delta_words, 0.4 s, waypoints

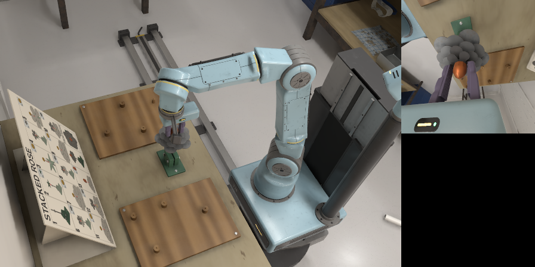R 26 1010 778, 2 100 0, -92 1 -40, 30. Camera 1166, 9 79 61, 99 -11 0

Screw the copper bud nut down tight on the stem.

R right 8 near 7 tipnear 1 ccw 47
